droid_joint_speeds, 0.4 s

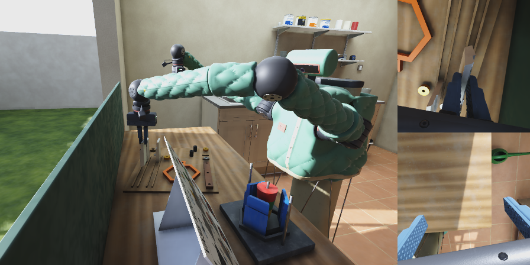R joints 132 80 -101 111 -72 116 -146, 569 -559 1173, 0 0 -100, 0 -100 0, 110. L joints 116 11 -115 77 119 -79 126, 870 -84 1010, 0 1 -100, 93 -36 0, 9. Torso joints 530. Camera 992 785 1344, -37 -87 -32, -92 38 3

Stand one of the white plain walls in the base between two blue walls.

[0.00, 0.00, 0.00, 0.00, 0.00, 0.00, -0.01, 0.00, 0.16, 0.37, 0.00, 0.44, -0.02, -0.03, -0.06, 1.00, 0.001]
